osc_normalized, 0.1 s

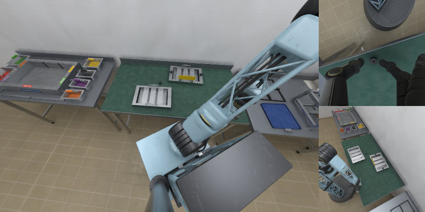R 101 -452 63, 0 0 -100, 81 59 0, 42, tips 0 -34 176, 30 123 158, 0 32 178, -30 124 157. Base. Camera 0 174 837, 46 -23 -86, -44 -90 0

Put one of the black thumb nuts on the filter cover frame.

[0.028, -0.017, -0.044, 0.000, 0.000, 0.000, 0.45, 0.000, 0.000, 0.000, 0.000, 0.000, 0.000, 0.000, 0.000, 0.000, 0.000, 0.000, 0.000, 0.000, 0.000, 0.000]
